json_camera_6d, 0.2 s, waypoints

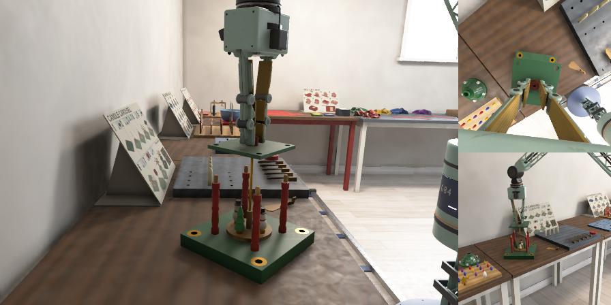R 51 -43 723, -3 97 24, 63 -17 75, 25. Camera 381, 3 -97 -22
{"arm": {"position": [0.051, -0.043, 0.723], "rotation": [-0.772, -0.170, 0.612, 0.635, -0.167, 0.754], "gripper": 0.025}}

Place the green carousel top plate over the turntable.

{"arm": {"position": [0.052, -0.039, 0.721], "rotation": [-0.775, -0.168, 0.610, 0.632, -0.161, 0.758], "gripper": 0.017}}
